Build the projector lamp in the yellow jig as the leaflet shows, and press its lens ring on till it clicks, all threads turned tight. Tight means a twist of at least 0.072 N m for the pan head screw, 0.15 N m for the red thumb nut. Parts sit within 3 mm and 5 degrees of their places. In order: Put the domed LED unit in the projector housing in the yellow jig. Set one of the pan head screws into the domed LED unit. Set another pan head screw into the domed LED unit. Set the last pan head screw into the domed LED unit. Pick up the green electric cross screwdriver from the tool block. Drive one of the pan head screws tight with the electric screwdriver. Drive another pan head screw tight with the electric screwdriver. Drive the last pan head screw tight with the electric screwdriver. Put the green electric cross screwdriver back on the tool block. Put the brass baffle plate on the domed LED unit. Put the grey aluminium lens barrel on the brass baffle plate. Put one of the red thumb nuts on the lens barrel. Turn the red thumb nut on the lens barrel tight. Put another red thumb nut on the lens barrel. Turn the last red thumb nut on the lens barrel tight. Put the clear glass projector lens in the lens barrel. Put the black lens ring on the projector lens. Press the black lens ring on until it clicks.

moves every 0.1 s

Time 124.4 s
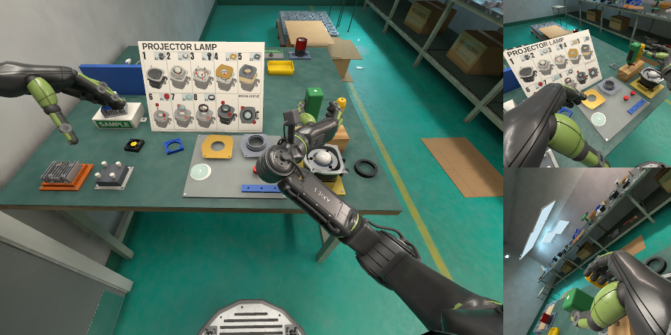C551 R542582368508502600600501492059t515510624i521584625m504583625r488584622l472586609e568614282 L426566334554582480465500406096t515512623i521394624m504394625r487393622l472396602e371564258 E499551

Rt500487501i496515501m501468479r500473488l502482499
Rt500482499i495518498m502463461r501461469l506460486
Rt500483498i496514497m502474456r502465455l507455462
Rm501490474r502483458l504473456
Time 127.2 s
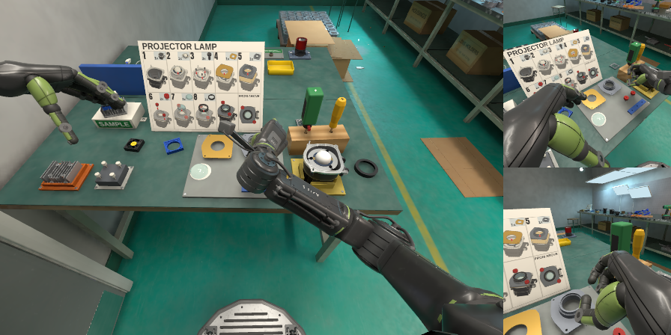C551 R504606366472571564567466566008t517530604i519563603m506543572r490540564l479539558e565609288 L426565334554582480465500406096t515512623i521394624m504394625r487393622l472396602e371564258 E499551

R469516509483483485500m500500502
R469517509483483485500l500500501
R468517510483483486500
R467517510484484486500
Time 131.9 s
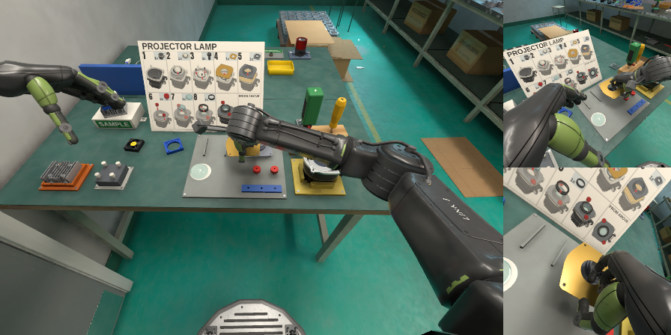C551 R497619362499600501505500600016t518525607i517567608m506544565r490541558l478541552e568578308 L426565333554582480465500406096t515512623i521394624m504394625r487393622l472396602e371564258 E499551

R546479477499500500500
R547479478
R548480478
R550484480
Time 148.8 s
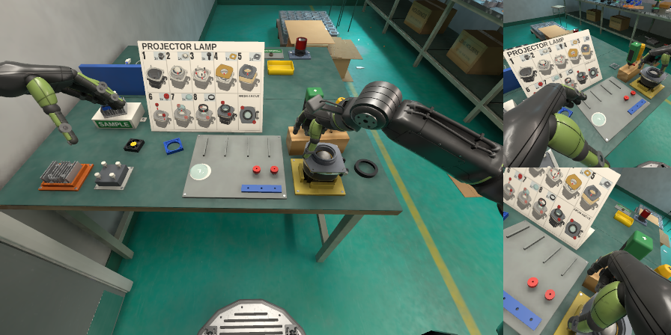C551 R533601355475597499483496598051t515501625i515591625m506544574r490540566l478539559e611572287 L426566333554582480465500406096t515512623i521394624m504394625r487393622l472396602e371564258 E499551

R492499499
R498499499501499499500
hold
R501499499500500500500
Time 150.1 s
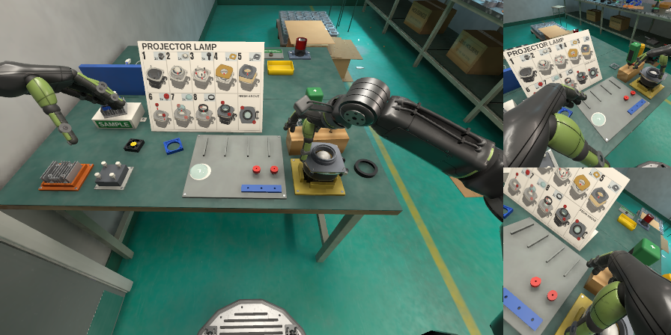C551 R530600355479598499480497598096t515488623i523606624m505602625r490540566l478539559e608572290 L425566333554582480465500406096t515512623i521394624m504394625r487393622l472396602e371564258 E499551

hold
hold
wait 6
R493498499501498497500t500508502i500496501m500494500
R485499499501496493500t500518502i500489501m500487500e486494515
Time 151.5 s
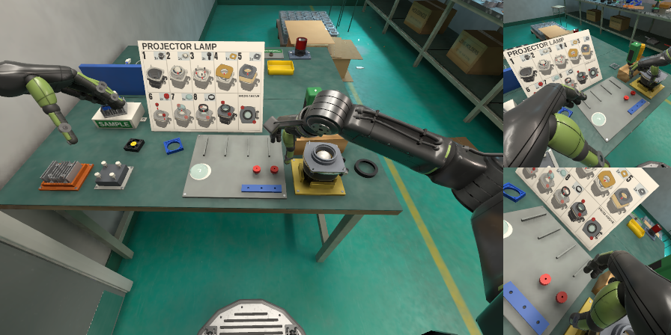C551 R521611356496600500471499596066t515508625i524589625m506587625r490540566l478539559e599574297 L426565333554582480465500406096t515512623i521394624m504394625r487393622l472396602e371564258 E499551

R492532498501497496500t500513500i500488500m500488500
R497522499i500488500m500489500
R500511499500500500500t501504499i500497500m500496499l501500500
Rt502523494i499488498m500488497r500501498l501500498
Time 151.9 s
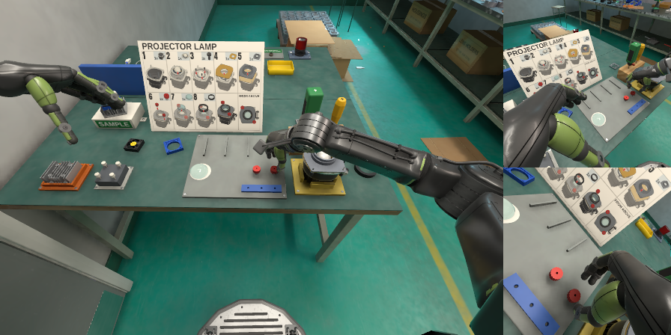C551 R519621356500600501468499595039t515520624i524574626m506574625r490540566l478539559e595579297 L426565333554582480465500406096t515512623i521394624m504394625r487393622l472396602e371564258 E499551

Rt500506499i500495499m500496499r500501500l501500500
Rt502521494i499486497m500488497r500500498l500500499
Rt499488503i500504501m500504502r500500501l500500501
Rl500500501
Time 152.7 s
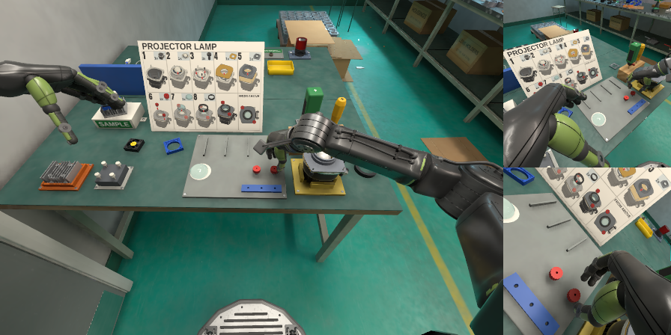C551 R519621356500600501468499595036t515521625i523572625m506572625r490540566l479539559e596578297 L426565333554582480465500406096t515512623i521394624m504394625r487393622l472396602e371564258 E499551

hold
R501506500501500500500
R501512500
R500515499
R501514499
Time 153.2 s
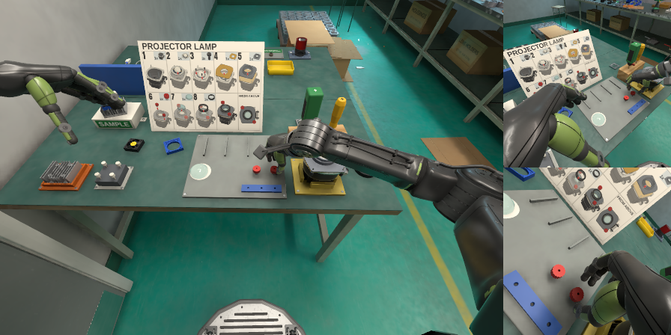C551 R519625356500600502468499595036t515521625i523572625m506572625r490540566l479539559e595581297 L426565333554582480465500406096t515512623i521394624m504394625r487393622l472396602e371564258 E499551

R501512499
R501508499
hold
hold
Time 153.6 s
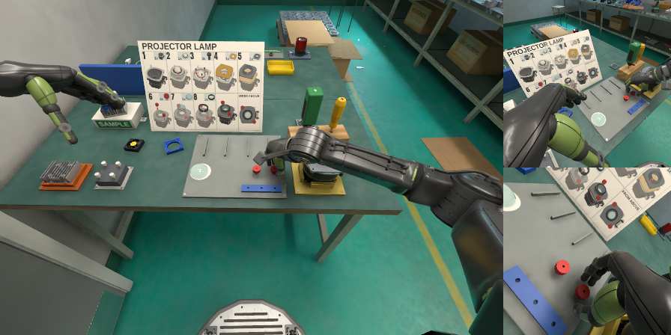C551 R519630356500600502468499595036t515521625i523572625m506572625r490540566l479539559e595583296 L426565333554582480465500406096t515512623i521394624m504394625r487393622l472396602e371564258 E499551

hold
Rt500507500i500490500m500495500
hold
Rt500507500i500495500m500495500
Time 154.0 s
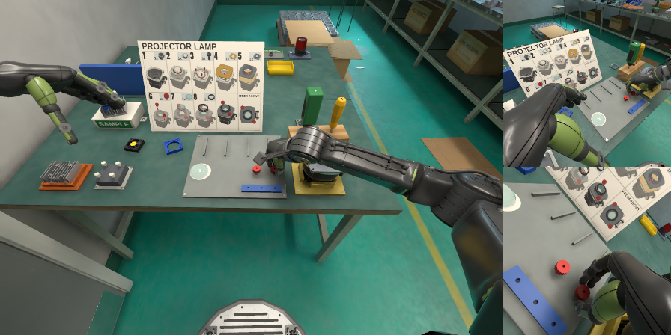C551 R519629356500600502468499595025t515527625i523564625m506568625r490540566l479539559e595583296 L426565333554582480465500406096t515512623i521394624m504394625r487393622l472396602e371564258 E499551

Rt500505500i500498500m500495500
Rt500502499m500499499
Rt501507498i500495499m500497499r500500498l500500499
Rt501506498m500499499r500500497l501500497
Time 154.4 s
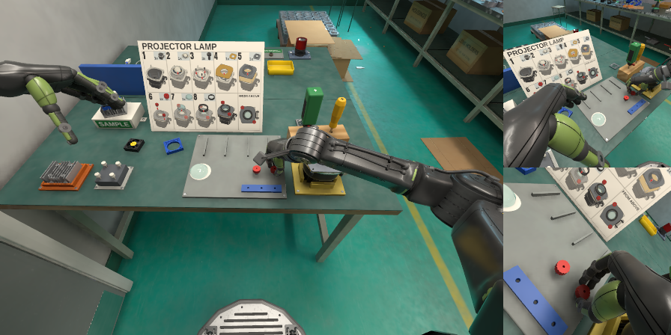C551 R519629356500600502468499595019t515530624i524564626m506565625r490540565l478539559e595583296 L426565333554582480465500406096t515512623i521394624m504394625r487393622l472396602e371564258 E499551

Rt500504499
R501495499t500504499r500500497e500494503
R501488499t501505499i499495499m500498500r500500497l500500498
R503476501t501506499l500500498
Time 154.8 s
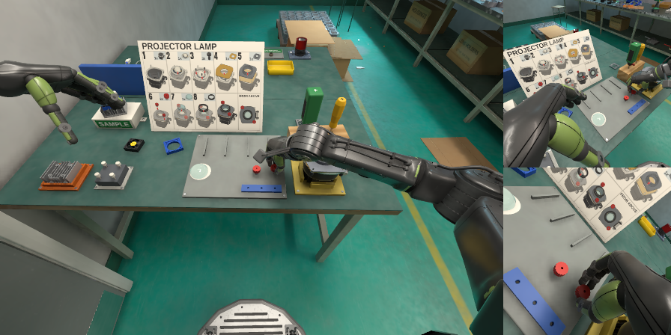C551 R519626356500600502468499595019t515530624i524563626m506564625r490540562l479539556e595581296 L426565333554582480465500406096t515512623i521394624m504394625r487393622l472396602e371564258 E499551

R507465502500501499500i499495499r500500497l500500498
R513458505500503499500t501508498i499494498m500497499l501501498
R519455507500505500500r500501497l501501498
R527457511500507501500l500501498
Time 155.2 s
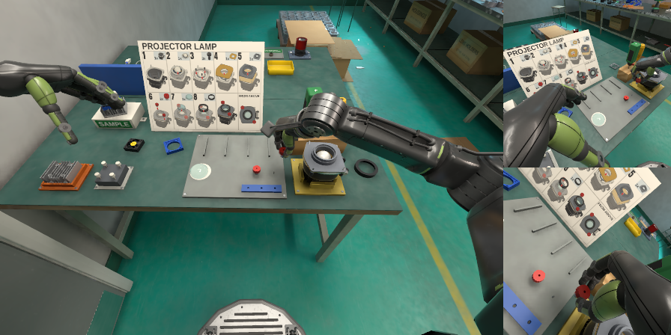C551 R525608358501600502473498596018t515530624i524563625m506564625r490541559l479540553e598573298 L426565333554582480465500406096t515512623i521394624m504394625r487393622l472396602e371564258 E499551

R535464514500509500500
R538475516499510500500
R537488515499510500500i499494499r500501499l500501499e513489493
R530499511500508500500
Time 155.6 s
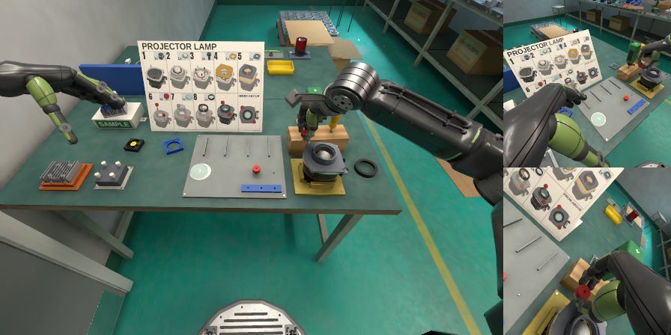C551 R540600365500600501488499599018t515530624i524563626m506564625r490541557l478541552e604567295 L426565333554582480465500406096t515512623i521394624m504394625r487393622l472396602e371564258 E499551

R519506507500505500500
R509507503500502500500t502507498r499501499
R503504500
hold
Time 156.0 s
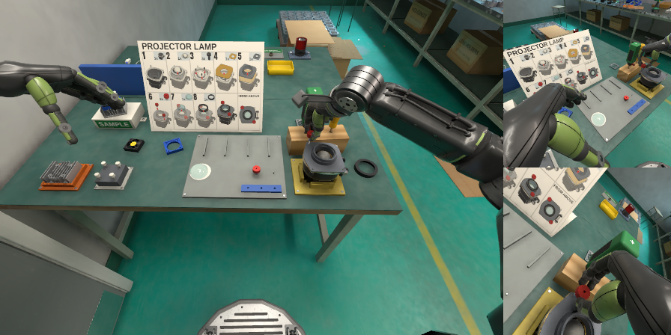C551 R544603366500600501490499600018t515530624i524563626m506563625r490542556l478542551e605567294 L425565333554582480465500406096t515512623i521394624m504394625r487393622l472396602e371564258 E499551

hold
hold
R501501500
R500504500
R500506500
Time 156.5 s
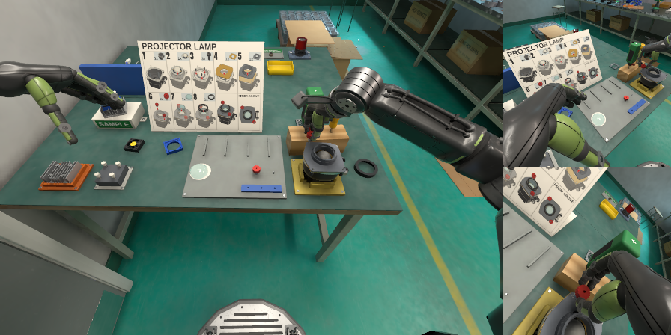C551 R544603366501600501490499600018t515530624i524563626m506563625r490542556l478542551e605568294 L425565333554582480465500406096t515512623i521394624m504394625r487393622l472396602e371564258 E499551

R500506499
R501504499
R501502499
hold
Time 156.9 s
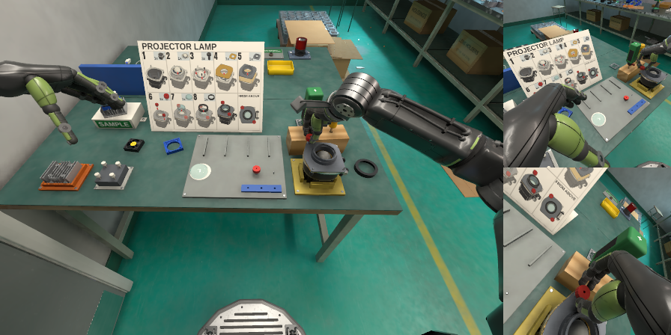C551 R544606366500600501490499600018t515529624i524562626m506563624r490542556l478542551e605569294 L425565333554582480465500406096t515512623i521394624m504394625r487393622l472396602e371564258 E499551

hold
hold
R501499499500507500500
R502499498501515500500
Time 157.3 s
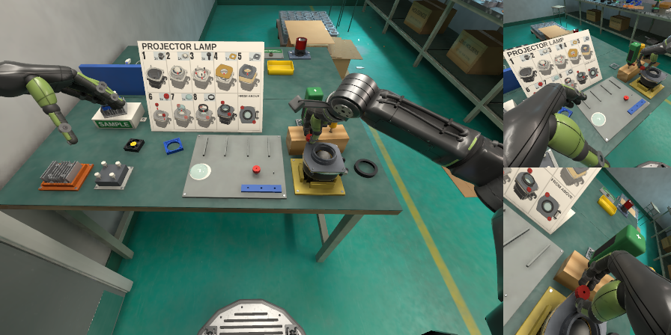C551 R544606366500600501497499600018t515529624i524562626m506563624r490542556l478542551e605569294 L425565333554582480465500406096t515512623i521394624m504394625r487393622l472396602e371564258 E499551

R501499498501525500500
R501499499500534500500
R501499499500542500500e470502520
R501499499500548500500
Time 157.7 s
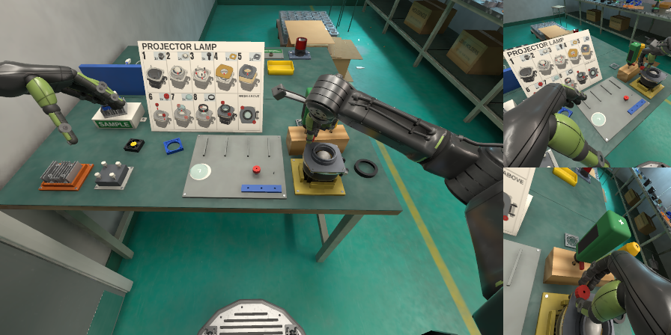C551 R544606366500600501548499587018t515529624i524562626m506563624r490542556l478542551e596571300 L426566333554582480465500406096t515512623i521394624m504394625r487393622l472396602e371564258 E499551

R501499500500551500500t501509498i499494498r500501499e458499523
R501499499500552500500t502510498e460487522
R501500499500551499500t502511498i499493498m500497499e463465522
R501500499500551499500t503510498i499494498m500498499e464452519
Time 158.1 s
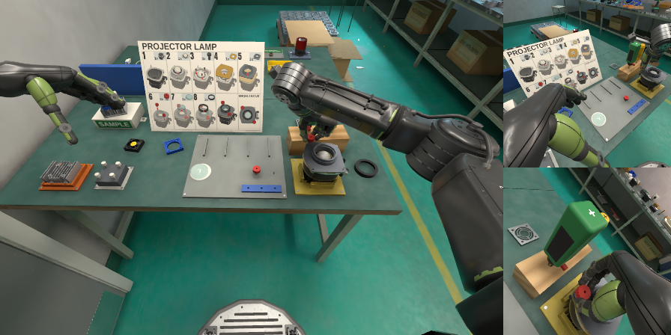C551 R544606366501600500595499530018t514530624i524562626m506563624r490543556l478542551e580564309 L426566333554582480465500406096t515512623i521394624m504394625r487393622l472396602e371564258 E499551

R502499499500552500500m500497499
R503499499501551500500t503509498
R503499499500550500500t503508498m500498499
R503500499500549500500
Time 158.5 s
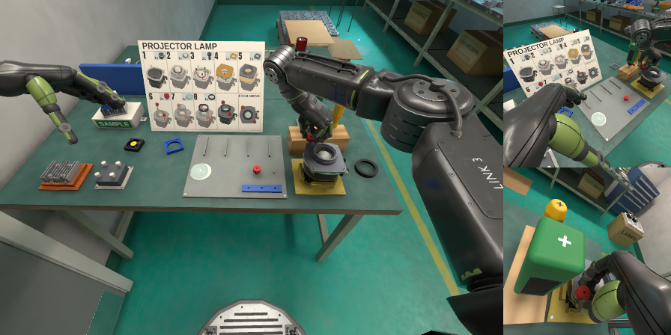C551 R544606366500600500590500456018t515529624i524561625m506562624r490543556l478542551e563550314 L426565333554582480465500406096t515512623i521394624m504394625r487393622l472396602e371564258 E499551

R502500499500540500500t502508499i499495499m500499500
R503500498500530500500t503509498
R503499498501521500500t503511497
R502499499501511500500t503508498i499496499
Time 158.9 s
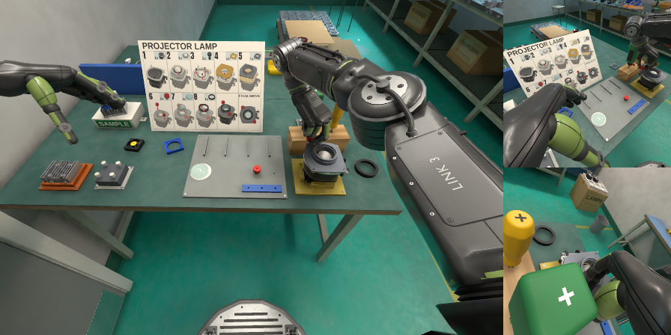C551 R544606366501600501565500424018t514530624i524562626m506563625r490543556l478542551e549548314 L426565333554582480465500406096t515512623i521394624m504394625r487393622l472396602e371564258 E499551

Rt503506499i499497499m500500499r500500501
Rt502504499m500500499r500499502l501499501
Rt502503499i499497499r500499503l501499502
Rt501502499i500498499r500500501l500500501
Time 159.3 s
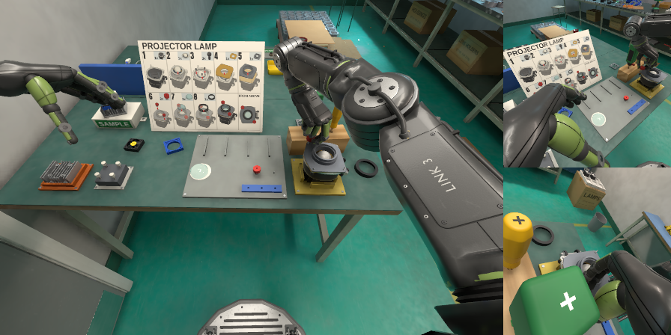C551 R544606367501600501564501423019t514529624i523562626m506564624r490542558l479541553e547549314 L426565333554582480465500406096t515512623i521394624m504394625r487393622l472396602e371564258 E499551

R500500498499498501500t500501500i500499500r500501499l500501499
R499499498499495502500t500499500i500502500m500502500
R499497498500489501500t500497500i500504500m500504500r500500498
R500496498500481501500t500494500i500508500m500506501r500499500l500499501e515479499
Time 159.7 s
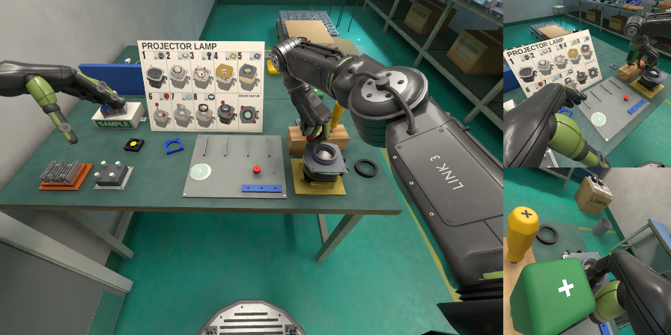C551 R543605367499600501573501432024t514527624i524566626m506567624r490543557l478542551e549547314 L426565333554582480465500406096t515512623i521394624m504394625r487393622l472396602e371564258 E499551

R501496498500471500500t501496500i500507499m500504501r500499502l500498503e518473498
R502497498500462500500i500504500m500501501r500498507l500499503e522470496
R502499498500455500500i500500499l501499505
R502499498500451500500i500499500r500500504e535481494
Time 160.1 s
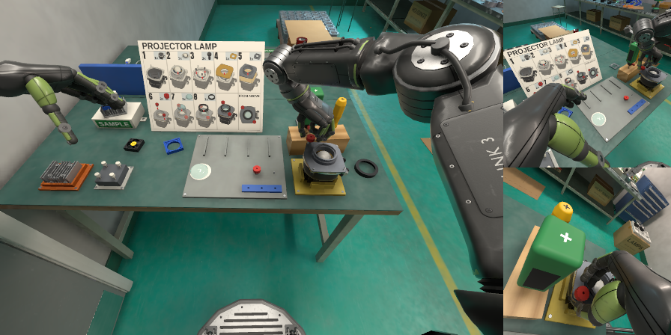C551 R544605366500600501599500484031t515524624i524570625m506569625r490540563l478540556e559534312 L426565333554582480465500406096t515512623i521394624m504394625r487393622l472396602e371564258 E499551

R501499498500450501500r500500502l501499504e541492494
R501499499500451501500i500499500r500500502l500500502
R501500499500450500500m500501500l500500502
R501499498500450500500r500500502l500500501e536488486
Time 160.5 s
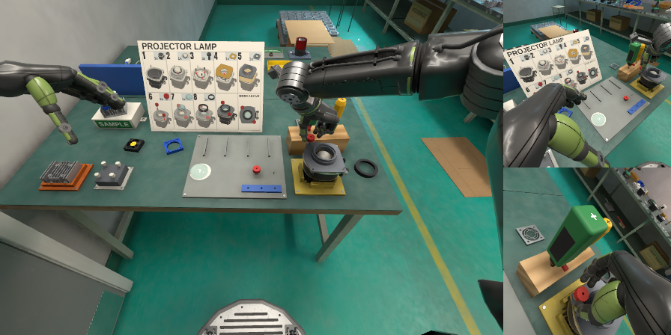C551 R543605366500600501583500555031t515524624i524569625m506569625r490541565l479539559e576530308 L426565333554582480465500406096t515512623i521394624m504394625r487393622l472396602e371564258 E499551

R501499497500451500500
R501499498500451500500e538495482
R501501498499450500500e543509481
R501501499499453501500
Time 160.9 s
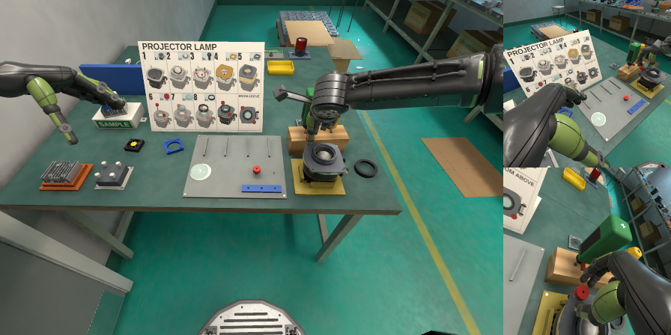C551 R544605366501600500524500597031t515524624i524569625m506570625r490541566l479539559e593529301 L426566333554582480465500406096t515512623i521394624m504394625r487393622l472396602e371564258 E499551

R502503499500461501500
R502502499500473501500
R501501499500487500500
hold
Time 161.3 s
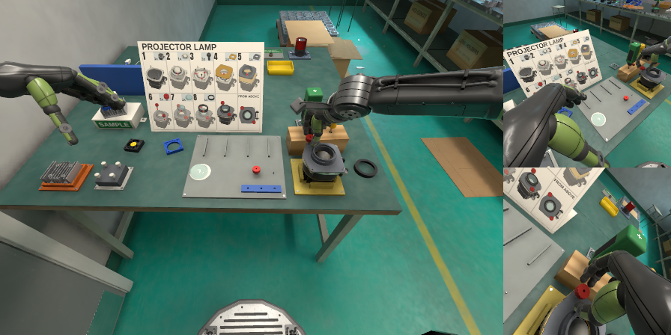C551 R544606366501600501491499600031t515524624i524569625m506570625r490541566l479539559e602532296 L425566333554582480465500406096t515512623i521394624m504394625r487393622l472396602e370564258 E499551

hold
hold
hold
R501499499t500503500i500497500m500496500
R500499498501502501500t500505500i500496500m500495500
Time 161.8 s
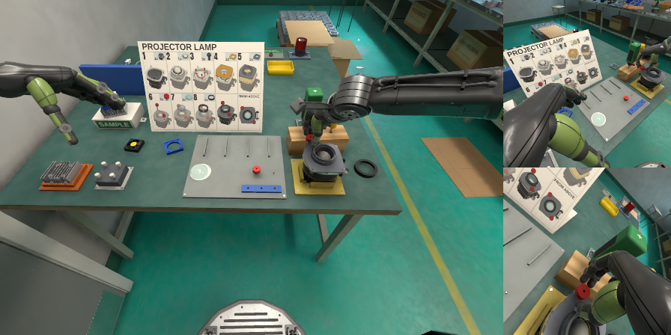C551 R544606366500600501492499600028t515525624i524568625m506568625r490541566l479539559e602532296 L425566333554582480465500406096t515512623i521394624m504394625r487393622l472396602e370564258 E499551

R500499498501505501500i500496500m500495500
R501499499500510500500t500504500i500496500m500496500
R501499499499520500500t500502499i500499500m500499499r500500499
R500500499500530500500t501505498i499498499m500497498r500500498l500500498e478496514
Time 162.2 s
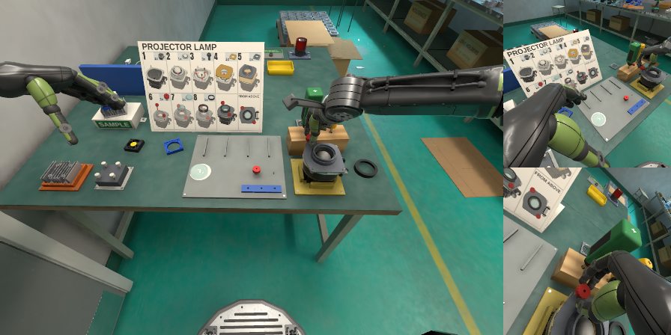C551 R543606366500600501514499599021t515529624i524565625m506565625r490541566l479539559e600532298 L425566333554582480465500406096t515512623i521394624m504394625r487393622l472396602e370564258 E499551

R500500499500540500500t501509498i499496499m500496498r500500497l501500497
R500498500500548500500t501508498r500500497e461498521
R500498500500552500500t501508498i499496499m500495499r500500497l501501497
R500499500500553499500t501509498i499495499r500500497
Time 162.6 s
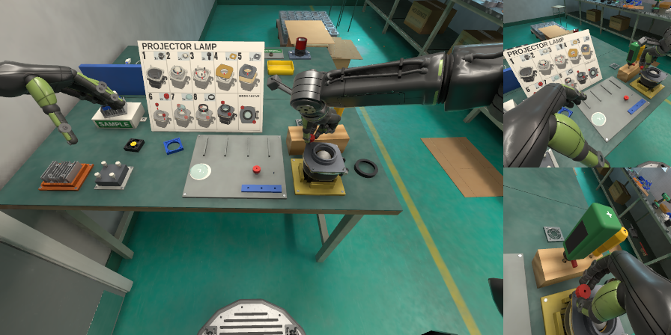C551 R543606366499600501575500566018t514531624i523564625m506563625r490541562l479540556e585532306 L426565333554582480465500406096t515512623i521394624m504394625r487393622l472396602e371564258 E499551

R501498500500553499500r500500497l500500498e456509517
R501498499500552500500r500500497l500500498
R501499499501552500500
R501499499500552500500t502510497m500494498r500501497l500501498
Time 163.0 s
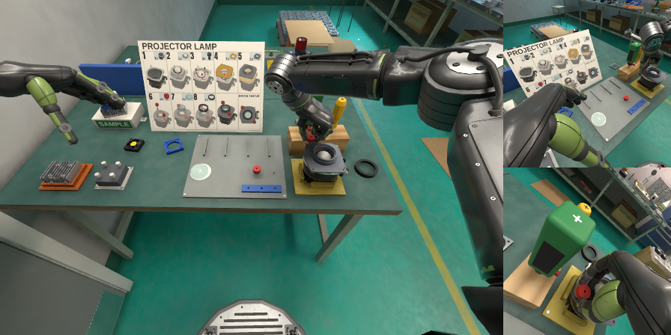C551 R543606366499600501600501494018t514531624i523564625m506563625r490540559l479540553e569537312 L426565333554582480465500406096t515512623i521394624m504394625r487393622l472396602e371564258 E499551

R501498499500551500500
R500499499500549500500
R500499499500540500500r499501499l500501499e464519502
R501499498500529500500
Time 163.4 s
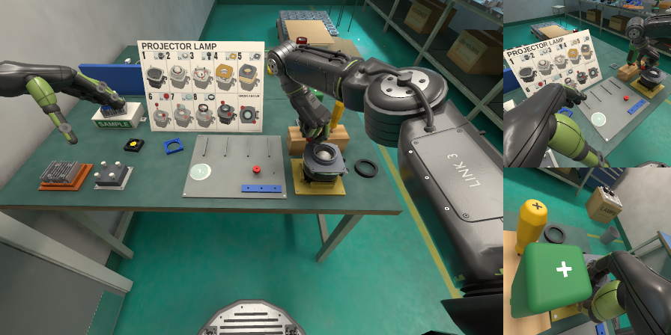C551 R543606366499600500576501435018t515531624i523564625m506563625r490542557l478541552e554547314 L426565333554582480465500406096t515512623i521394624m504394625r487393622l472396602e371564257 E499551

R501499498500521500500
R501499499500512500500i500494498r500501499
R501498499
hold
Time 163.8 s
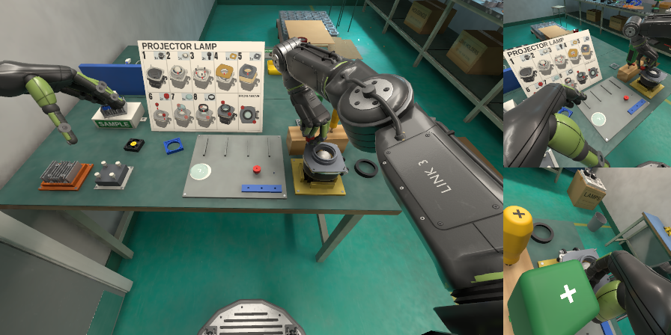C551 R543606366499600500565501424017t515531624i524564625m506563625r490543556l478542551e546549314 L426565333554582480465500406096t515512623i521394624m504394625r487393622l472396602e371564258 E499551

hold
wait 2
R502498498
hold
hold
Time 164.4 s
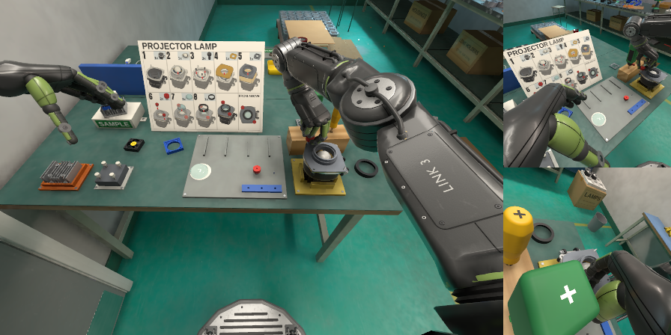C551 R543606366499600500565501424017t515531624i524563625m506563625r490543556l478542551e547549314 L426565333554582480465500406096t515512623i521394624m504394625r487393622l472396602e371564258 E499551

Ri499496499
Rt501505499i499498499m500498499
R501497498501498500500t500499500i500501500m500501500
R501496498501492500500t500498500i500502500m500502500
R501496498501484500500t500496500i500504500m500504500
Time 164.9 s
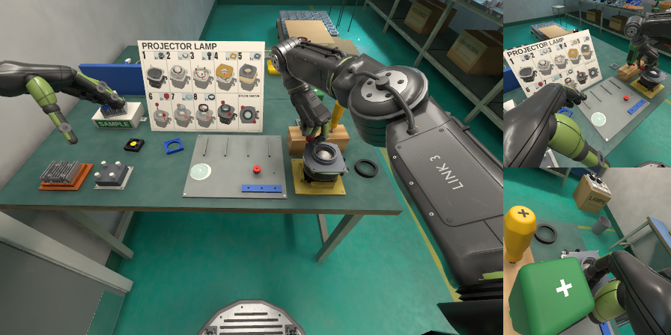C551 R543605366499600501571501430021t515529624i524565625m506565625r490543556l478542551e549547314 L426565333554582480465500406096t515512623i521394624m504394625r487393622l472396602e371564258 E499551

R502496498500473500500
R502497498500464500500
R502498498500457500500t500498500m500502500r500499504l500499503
R501499498500453500500
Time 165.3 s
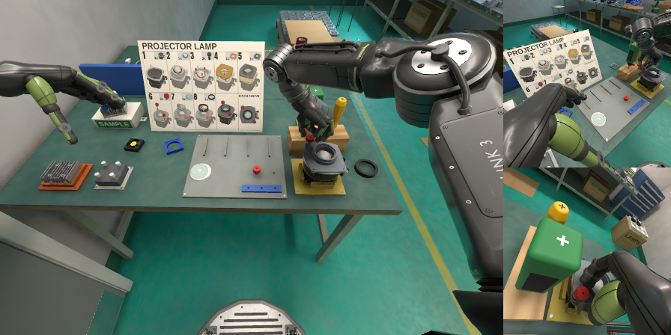C551 R543605366500600501598501478027t515526624i524568625m506568625r490542558l478541553e560537313 L426565333554582480465500406096t515512623i521394624m504394625r487393622l472396602e371564258 E499551

R501499498499451500500i500501500r500497504l501497504
R501499498499450500500r500499505l501498503
R501499498500450500500t500499501r500499505l501499503
R501500498500450500500r500501503
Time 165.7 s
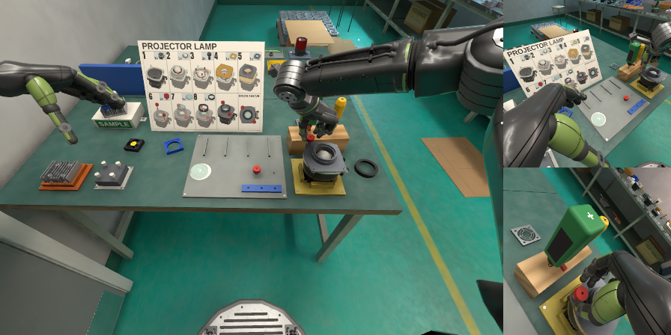C551 R543604366500600501586499550030t515525624i524569625m506569625r490540564l479539557e574528309 L426565333554582480465500406096t515512623i521394624m504394625r487393622l472396602e371564258 E499551

R501500498499450500500r500500502l500500502
R502500497499450500500r500500502l500500502
R502500498500450501500e545508481
R501501498500452501500
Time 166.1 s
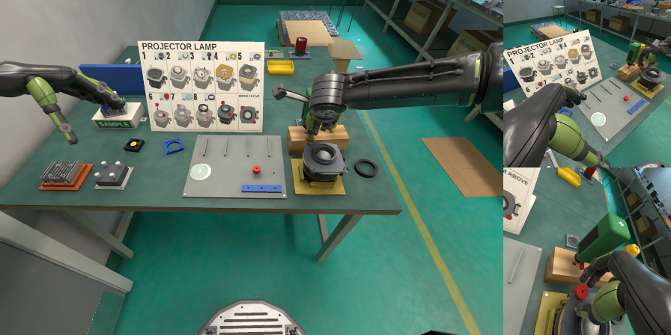C551 R543605366500600501529499596030t515524625i524569625m506569625r490540566l479539559e592528301 L426566333554582480465500406096t515512623i521394624m504394625r487393622l472396602e371564258 E499551

R501502499500459501500
R501501499500469501500
R501500500501483501500
hold
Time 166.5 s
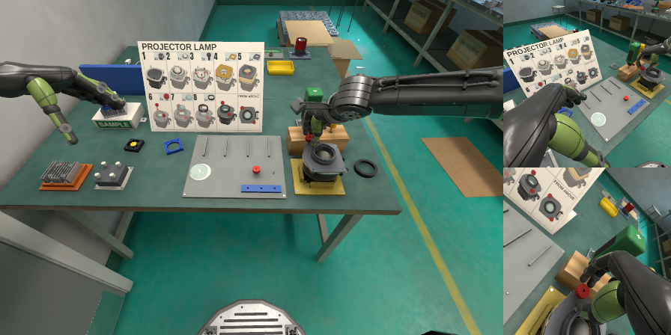C551 R543606366500600502491498600030t515524625i524569625m506569625r490540566l479539559e602532296 L425566333554582480465500406096t515512623i521394624m504394625r487393622l472396602e370564258 E499551

R501499499500499500500
R501499499
hold
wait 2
R500500499
